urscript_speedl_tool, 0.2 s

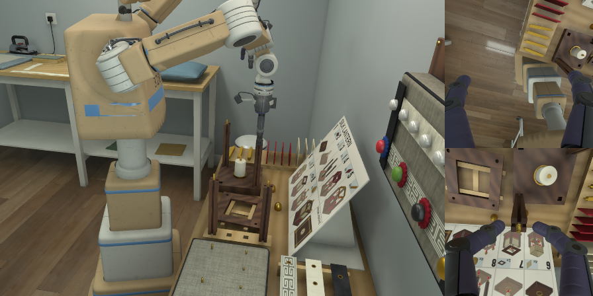R 134 460 1040, 0 100 0, 14 0 99, 36, tips 0 -27 146, 0 26 146. L 101 288 1371, 0 100 0, 15 0 -99, 126, tips 0 75 146, 0 -74 147. Base. Camera 668, 1 43 90, 100 -3 0

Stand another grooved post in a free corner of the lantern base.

speedl(in_tool([-0.003, -0.021, -0.160, 0.00, 0.00, 0.00]), a=5) # right
rq_move(183) # right
set_thumb([0.000, 0.000, 0.000]) # right
set_index([0.000, 0.000, 0.000]) # right
speedl(in_tool([0.000, 0.000, 0.000, 0.00, 0.00, 0.00]), a=5) # left
rq_move(0) # left
set_thumb([0.000, 0.000, 0.000]) # left
set_index([0.000, 0.000, 0.000]) # left
set_base([0.000, 0.000, 0.00])
